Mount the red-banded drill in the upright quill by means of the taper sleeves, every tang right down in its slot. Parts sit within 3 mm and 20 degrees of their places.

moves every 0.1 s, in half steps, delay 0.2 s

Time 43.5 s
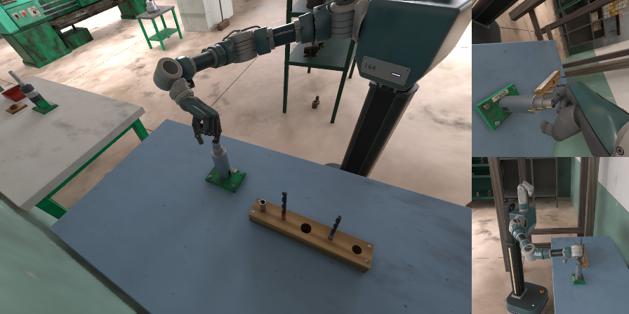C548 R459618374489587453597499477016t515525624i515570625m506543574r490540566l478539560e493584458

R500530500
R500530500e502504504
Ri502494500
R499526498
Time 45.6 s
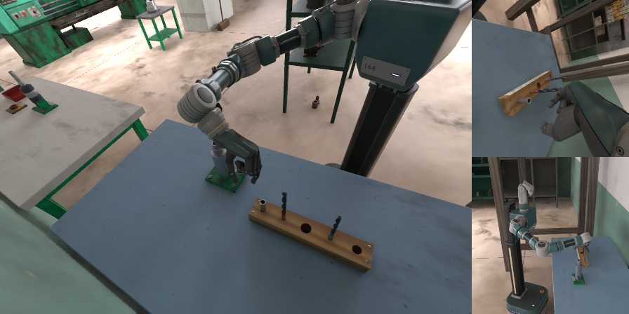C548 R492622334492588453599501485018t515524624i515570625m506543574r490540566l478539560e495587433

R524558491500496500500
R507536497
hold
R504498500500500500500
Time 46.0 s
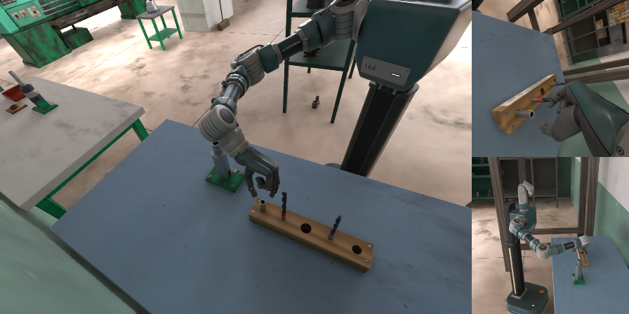C548 R498633331494588453599500488018t515524624i515570625m506543574r490540566l478539560e497593432

hold
R503504501t500503500i500498500
R499524503t500505500i500495500
R495544504e504514500
R497550504t500504500i500495500e506518499
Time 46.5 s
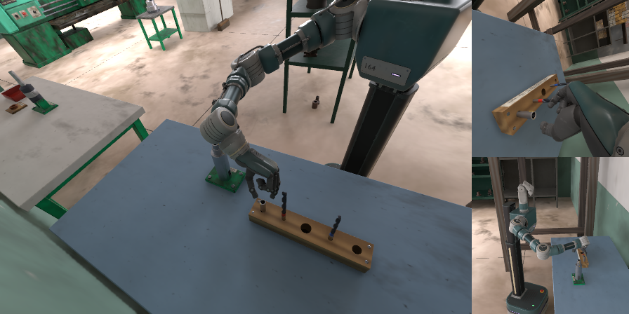C548 R499634332494588453599500488016t515525624i515569625m506543574r490540566l478539560e497594432

R498542501t500504500i500495500e505516497
R502524499i500495500
Rt500504500i500495500
R504500500t500501500i500498500
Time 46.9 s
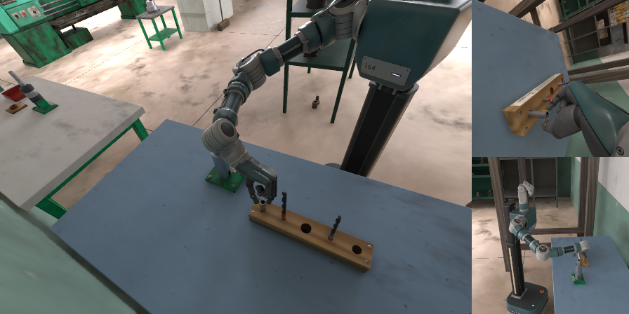C548 R497643332494588453599500488008t515531624i515563626m506543574r490540566l478539560e498597432

Rt501505498i501494498m500500499r500500499l501500499
Rt501510497i502490496m500500497r500500497l501500497
Rt501512496i502489496
R502498499m500500497r500500497l501500497
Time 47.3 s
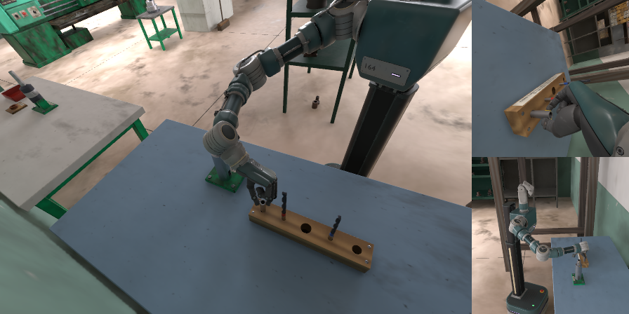C548 R498644332494588453599500488006t515531624i516560625m506543574r490540565l479539559e498597432

R503488501500502500500t501512497m500500497r500500497
R503476501500504500500m500500497r500500497l501501498
R503458501500506500500m500500497r500500497l500500498
R503442501500508500500
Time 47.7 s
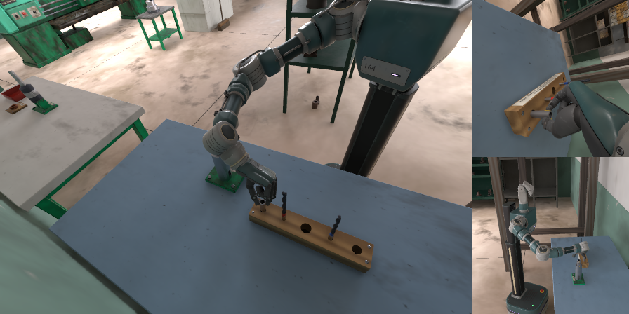C548 R498642332494588454599500487005t515532624i516560625m506544570r490540561l479539555e498596433

R502424504500512500500m500500497r500501497l500500498
R500412509500516500500e486460522
R494412516500522500500m500500497l500501499e485458529
R488418521500526500500e487460537
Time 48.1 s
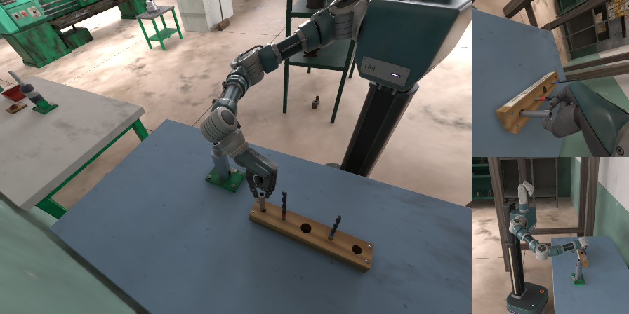C548 R497629333490588454598500479005t515532624i516560625m506544566r490540558l479539553e495590436

R482430528500530500500m500501498r500501499l500501499
R478438533500532500500
R476448538500534500500
R474454539500536500500t502512497m500501499r499501499l500501499
